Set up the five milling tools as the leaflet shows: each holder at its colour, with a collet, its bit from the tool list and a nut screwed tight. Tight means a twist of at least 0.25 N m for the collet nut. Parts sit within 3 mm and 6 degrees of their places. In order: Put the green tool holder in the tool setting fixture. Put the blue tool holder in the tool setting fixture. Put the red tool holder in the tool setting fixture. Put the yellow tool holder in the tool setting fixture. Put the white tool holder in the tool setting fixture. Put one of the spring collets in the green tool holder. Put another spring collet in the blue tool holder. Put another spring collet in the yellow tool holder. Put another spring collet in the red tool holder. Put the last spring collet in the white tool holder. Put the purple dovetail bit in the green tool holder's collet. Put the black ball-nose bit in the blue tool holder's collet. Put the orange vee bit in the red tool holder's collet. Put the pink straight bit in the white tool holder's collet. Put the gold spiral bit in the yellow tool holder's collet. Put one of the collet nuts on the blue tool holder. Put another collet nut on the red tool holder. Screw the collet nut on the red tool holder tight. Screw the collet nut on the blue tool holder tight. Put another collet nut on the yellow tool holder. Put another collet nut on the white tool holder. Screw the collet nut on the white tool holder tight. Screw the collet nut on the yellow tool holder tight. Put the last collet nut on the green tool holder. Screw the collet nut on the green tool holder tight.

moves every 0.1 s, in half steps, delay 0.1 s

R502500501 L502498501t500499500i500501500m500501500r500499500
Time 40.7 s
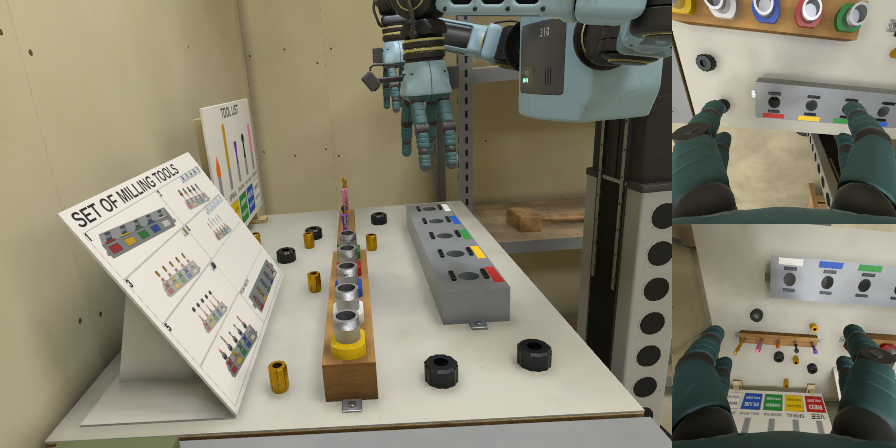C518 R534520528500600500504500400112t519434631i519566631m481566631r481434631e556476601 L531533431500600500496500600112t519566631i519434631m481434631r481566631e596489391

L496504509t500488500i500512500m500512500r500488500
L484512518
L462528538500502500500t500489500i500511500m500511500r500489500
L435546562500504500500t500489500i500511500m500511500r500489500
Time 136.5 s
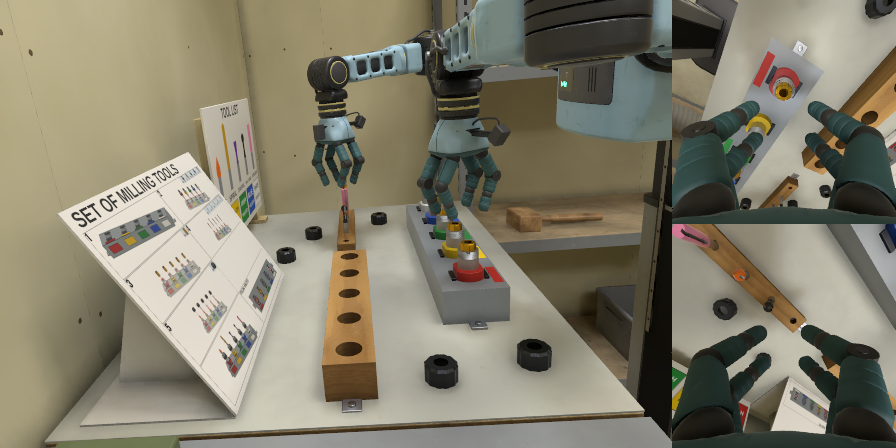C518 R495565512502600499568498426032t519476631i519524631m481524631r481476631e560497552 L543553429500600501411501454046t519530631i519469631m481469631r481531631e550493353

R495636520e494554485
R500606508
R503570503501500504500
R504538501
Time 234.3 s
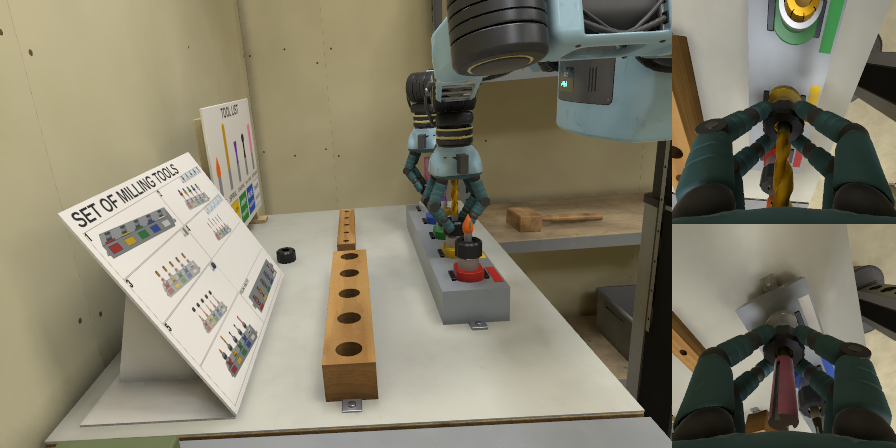C518 R548567525500600500573500431017t520484629i519517630m481516630r481484630e604500577 L546567450500600500597500476018t520516629i519482630m481484630r481515630e540492377

R502496500500640500500t498524488r500537476e494496500 L502498501500640500500m500537476
R502496500500640500500 L504498501500638498500
R502496500500640500500 L504498501500638498500i500538476m500536477r500466478e499494504
R501496498500638500500 L504498499500638498500
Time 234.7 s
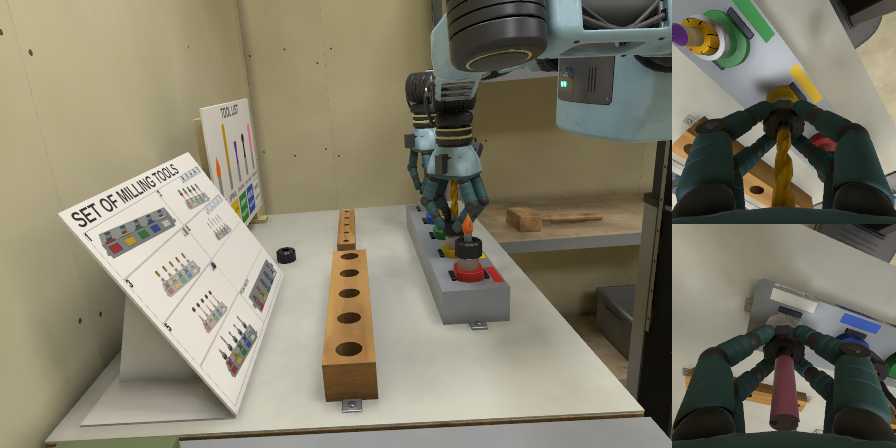C518 R548567525500600500508500400017t520484629i519517630m481516630r481484630e604500577 L546567450500600500557500418018t520516629i519482630m481485630r481515630e540491377

R501496498500638500500 L506498499500640500500t498476488r500466479
R501496498500638500500 L506498499500640500500i501538477m501535478e500492502
R503496497500640500500 L506500499500638500500m501535478r501467479
R503496497502640501500 L506500499500638498500i501537477m501535478r501467479
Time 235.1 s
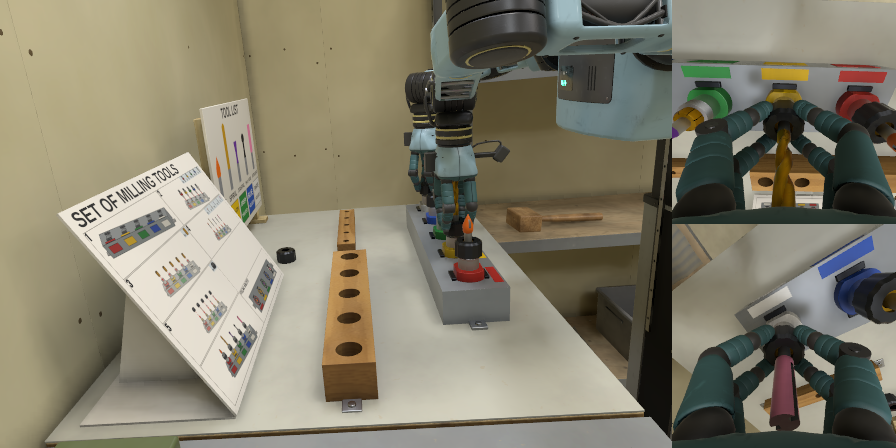C518 R548567525500600500425500434017t520484629i519517630m481516630r481484630e604500577 L546567451499600500468500405018t520516629i519482630m481485630r481515630e540490377

R503496497502638501500 L506498499500638498500
R501496498500638500500 L505498497500640498500e500496500
R501496498500638500500 L505498497500640500500
R501496498500640500500 L505500497500638500500
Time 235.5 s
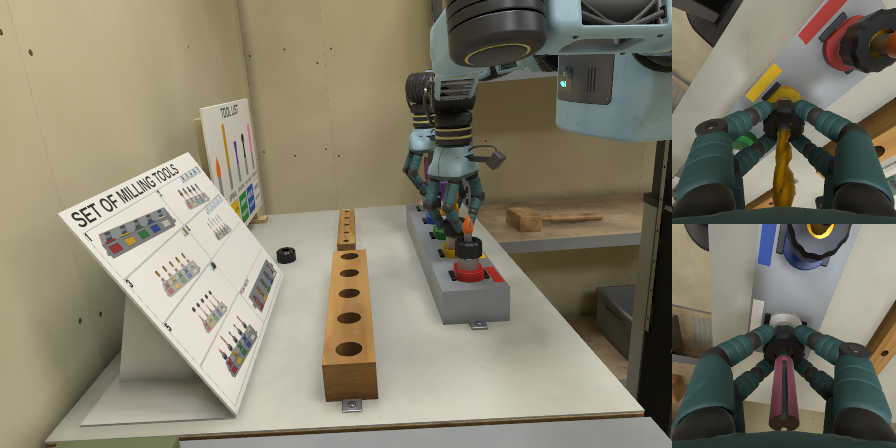C518 R548567526500600500401500511017t520484629i519517630m481516630r481484630e604501577 L546567451500600500408500460018t520516629i519482630m481485630r481515630e540490377

R501496498500640502500 L503500497498638500500i501538476m501535478r501467479e499494502
R501496498500640502500 L503500497498638500500
R501498498500638502500 L503498497500640500500i501537477m501535478r501467479
R501496498500638500500t499523488i501462475r501536476 L503498495500640500500i501537477m501535478r501467480e500496502
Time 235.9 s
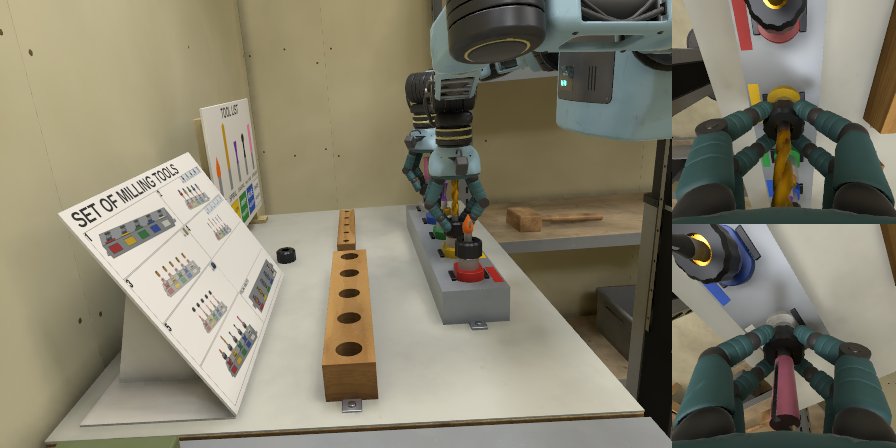C518 R548567526500600500433500574017t520484629i519517630m481516630r481484630e604501577 L546567451500600500405500531018t520516630i519482630m481485630r481515630e539489378

R501496498500638500500 L503498495500638500500i501537477m501535478r501467480
R501496498500638502500 L503498497500638500500i501538477m501535478r501467480
R501496498500640502500 L501498498500638500500i501538477m501535478r502467480e500494500
R501496498500632502500 L501498498500632500500i502537477m502535478r502467480
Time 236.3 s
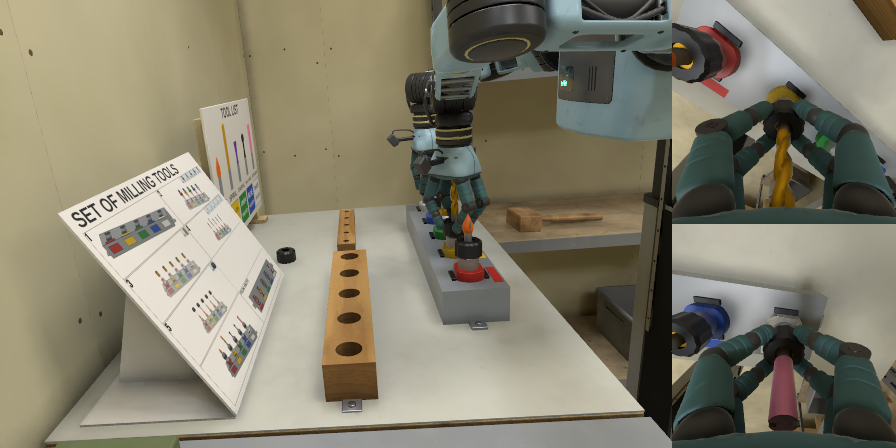C518 R549567525500600500510500600017t520484629i519517630m481516630r481484630e604501577 L546567450501600500459501591018t520516629i519482630m481485630r481515630e540489378

R501496498500594500500 L501498498500594502500t497477488i502537477m502535478r502467480
Li502537477m502535478r502467480
Li502537477m502535478r502467480
Lt498481492i502531483m502529484r502474486
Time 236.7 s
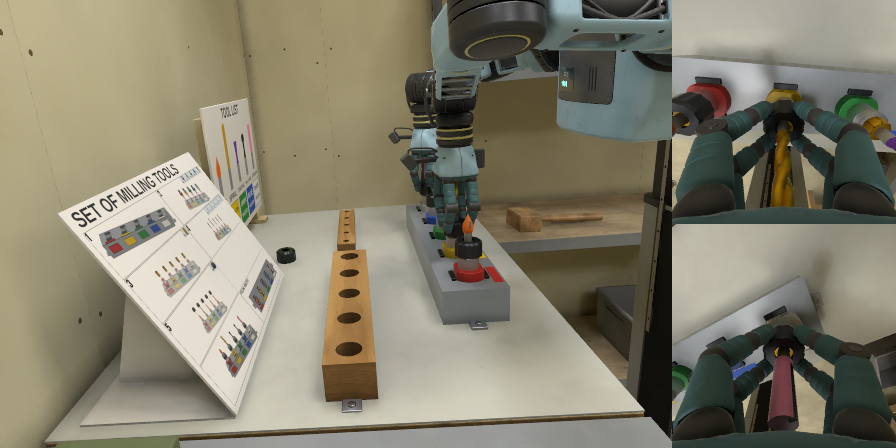C518 R549567525500600500549500587017t520484629i519517630m481516630r481484630e604501577 L546567450500600499499501600019t519517630i519482630m481484630r481515630e540488378

Li502532482m502530483r502473485
Lt498478489i502536478m502533480r502470482
Rt499521490i501464478m501467480r501534479 Lt499477489i502536479m502533480r502469482
Rt499510496i501482493m501484493r501517493 Lt499489496i501518493m501516493r501485494
R501496498500498502500t500499500i500501500m500501500r500499500 L501498498500498500500t500501500i500499500m500499500r500501500
R501496498500494502500t500497500i500502500m500503500r500497500 L501498498500494500500t500503500i500497500m500497500r500503500
R502498500500490500500t500496500i500504500m500504500r500496500 L501500498500490500500t500504500i500496500m500496500r500504500
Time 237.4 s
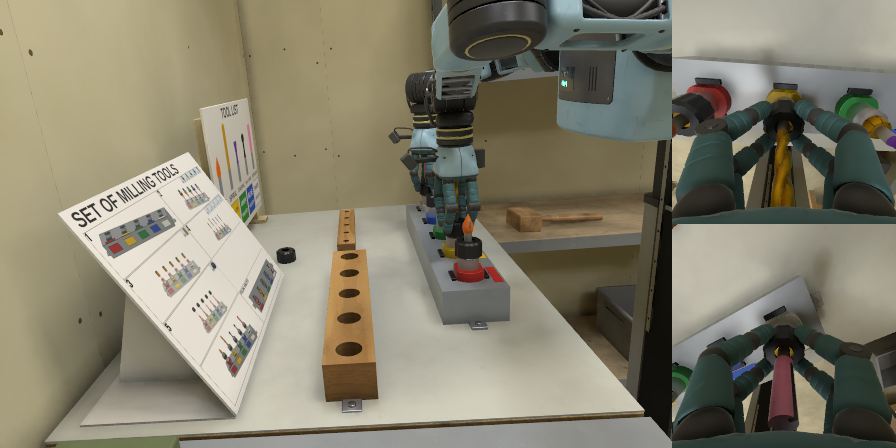C518 R549567525500600500548500588020t520483629i519519631m481518630r481482630e604501577 L546567450500600500498500600023t520518630i519480631m481482630r481517630e540488378

R502498500500458500500t499493501i500506500m500507500r500493500 L501500498500460500500t499507500i500494500m500492500r500508500
R502498500500418500500t499492501i500507500m500507500r500492500 L501500498500418500500t499508500i500493500m500492500r500509500e500502498
R501498498500384500500t499495501i500505500 L502500500500382500500t499505501i500496500r500507501
R501498498500368500500i500502500r500497500 L502502500500366500500i500499500m500498501r500503501e500498498
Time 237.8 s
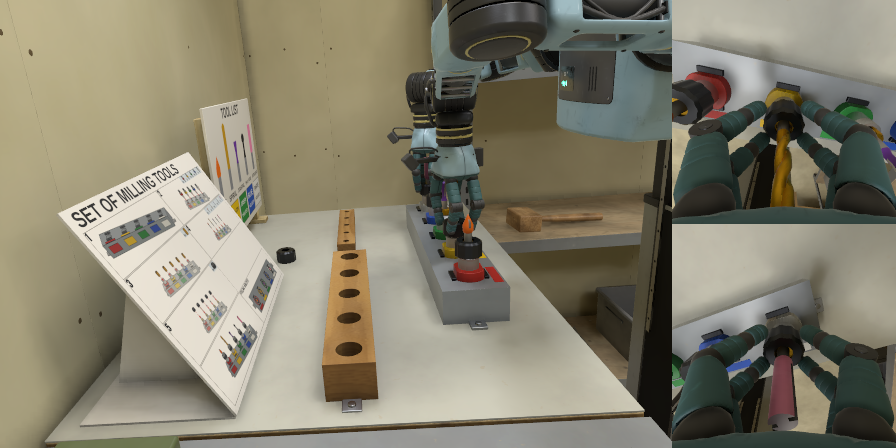C518 R548567526500600500510500600036t519474630i519526631m481526630r481474631e604501577 L546567450500600500459500591038t519527630i519473631m481474631r481526630e540489378

R501500498500362500500e494496500 L501502498500362500500
R501498498500362500500r500501500 L501500498500362500500t500499500
R501498498500362500500 L501500498500362500500
R502498500500362500500 L501500498500362502500
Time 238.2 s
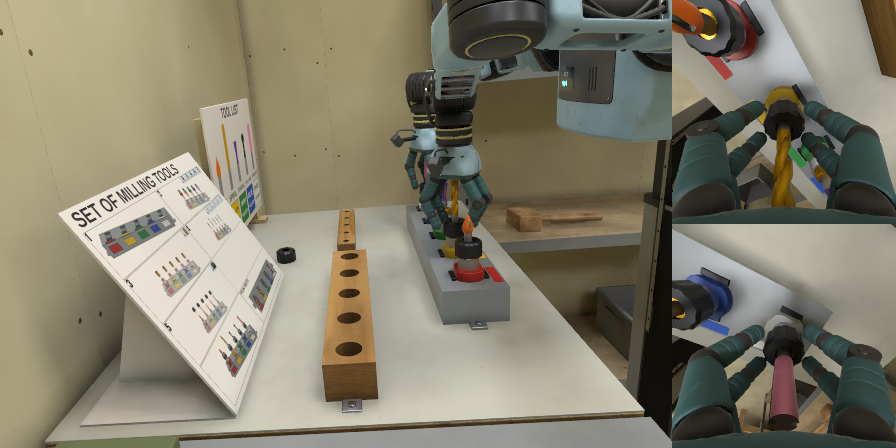C518 R548567525500600500442500581037t519474631i519526631m481527630r481473631e604500577 L546567450500600500409500541038t519527631i519473631m481474631r481527631e540489378

R502500500500362500500 L501500498500362500500
R502498500502362500500 L501500498500362500500e500504500
R501498498502360500500 L502502500500362500500
R501498498500360500500 L502502500500362500500
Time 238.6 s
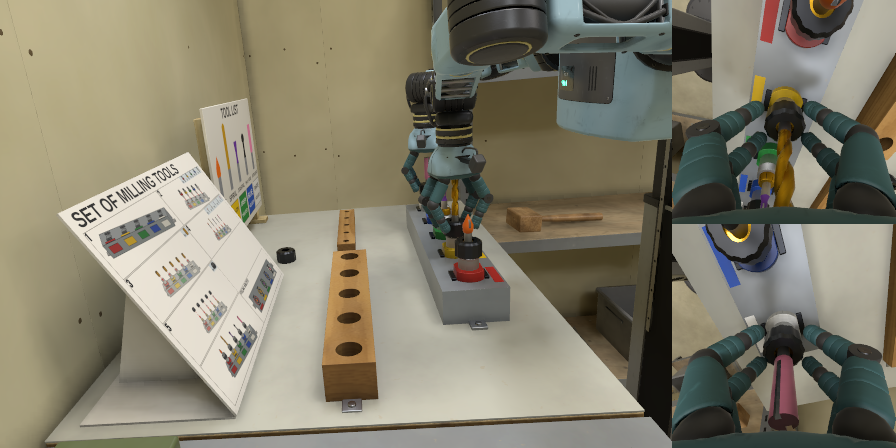C518 R548567526500600500400500501037t519474631i519526631m481527630r481474631e604500577 L546567450500600500413500451037t519526631i519473631m481474632r481527631e540490378

R501498498500362500500 L501500498500362500500e500502500
R501498498500362500500 L501500498500362502500
R501498498500362500500 L501500498500362502500
R501500498502362500500 L501500498502362501500e501504496
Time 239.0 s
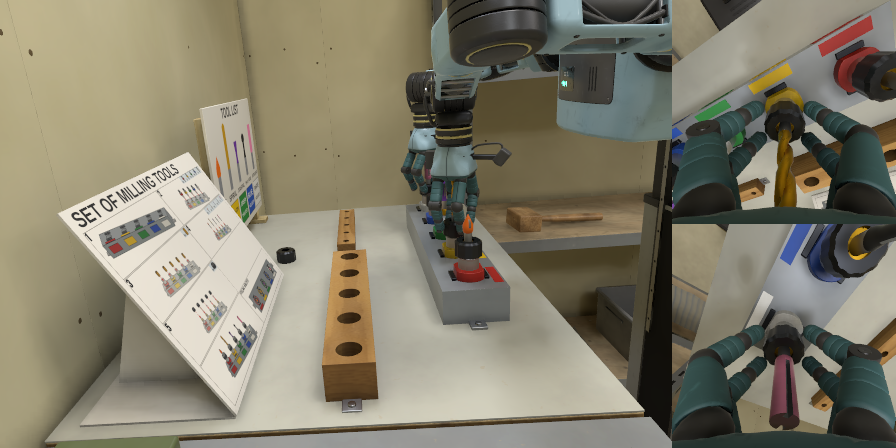C518 R548567525500600500432500427037t519474631i519526631m481527630r481474631e604500577 L546567450500600499477499403037t519526631i519473631m481474632r481527631e539490378

R502500500502362500500 L501500498502362500500
R501500498502362500500 L501500498502362500500
R501498498500362498500 L501502498500360500500e500504498
R501498498500362500500 L501502498500360500500
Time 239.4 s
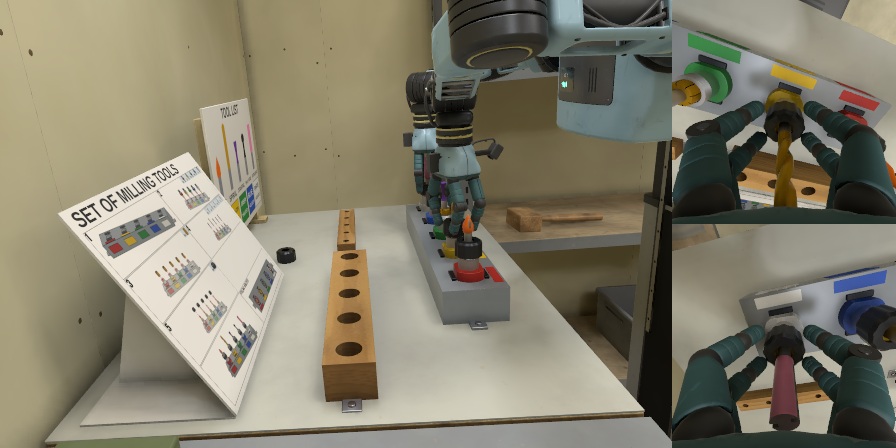C518 R548567525500600500497500400037t519474631i519526631m481527630r481474631e604501577 L546567450500600500547500412037t519526631i519473631m481474632r481527631e540491377

R502498500500360500500e498494500 L503500497500362500500
R502498500500360500500 L504500499500362500500
R501498498502362500500 L501500498500362500500
R503500497502362500500 L501502498500362502500e500504500
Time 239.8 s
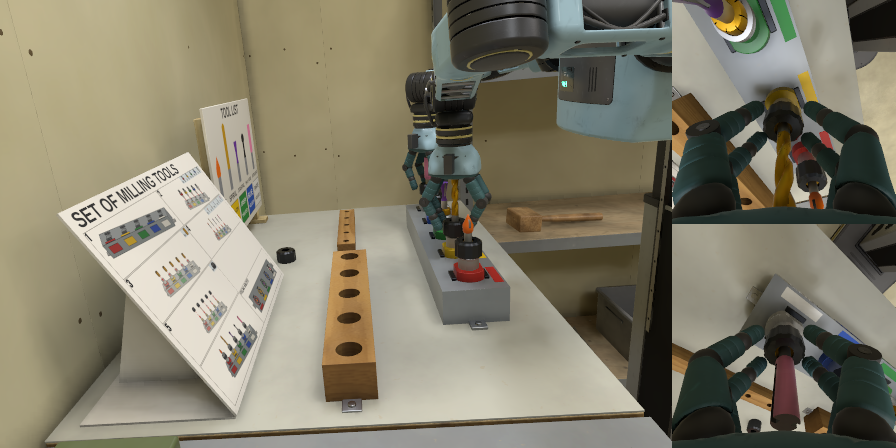C518 R548567526500600500579500439037t519474631i519526631m481527630r481474631e604500577 L546567450500600499599500486037t519526631i519473631m481474632r481527631e539492377

R501498498500362500500 L501502498500362502500
R501498498500362500500 L501500498500362502500
R502498500500362500500 L502500500502362500500
R501500498500362500500 L501500498502362500500e501506496
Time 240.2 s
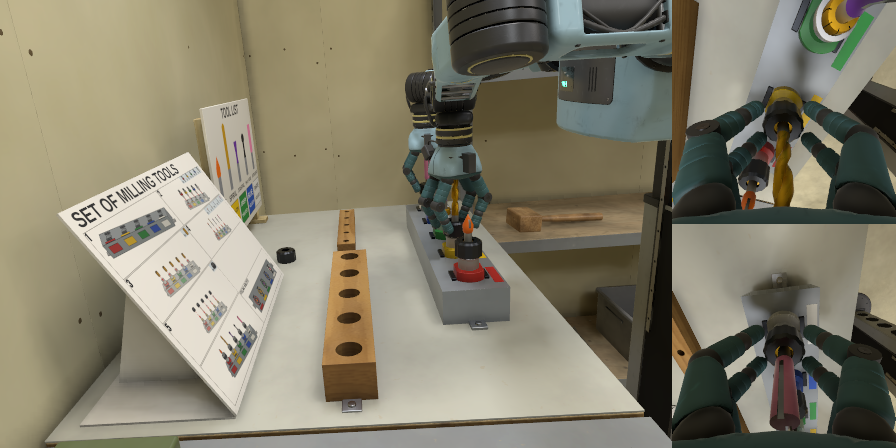C518 R548567525500600500600500506037t519474631i519526631m481527630r481474631e603500577 L546567450500600499584500555037t519526631i519473631m481474632r481527631e540493377

R501498498500394500500 L501500498500394502500
R501498498500440500500 L503502497500440502500
hold
R504500499500494500500 L502500500500494500500
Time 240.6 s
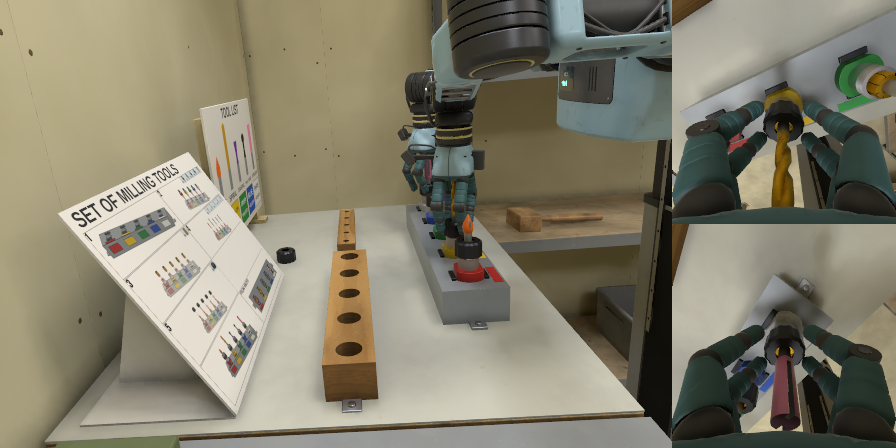C518 R548567525500600500581500559037t519474631i519526631m481527630r481474631e603500577 L546567450500600500541500591037t519526631i519473631m481474632r481527631e540493376

L501500498
hold
R501498498
hold
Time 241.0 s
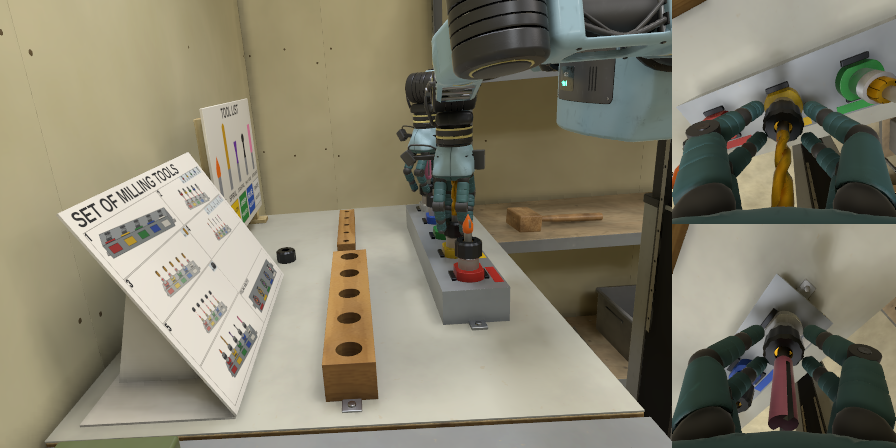C518 R549567525500600500580500560037t519474631i519526631m481527630r481474631e604500577 L546567450500600500540500592037t519526631i519473631m481474632r481527631e540493376

hold
R501498498
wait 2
R501498498500502500500t500507500i500492500m500493500r500507500 L502500500500502500500t500492500i500508500m500506500r500495500
R501498498500504500500t500503500i500495499m500496500r500504500 L502500500500504500500t500490500i500510500
R501498498500506502500t500512496i500480493m500481494r500519494 L501500498500508500500t500495500i500505500m500506500r500495500
R501498498500516502500t500504500i500496500m500496500r500504500 L501502498500516500500t500496500i500499500m500506500r500495500
R501498498500554500500i500503501m500503501r500497501 L503502497500554500500t500501500i500499500m500501500r500495500
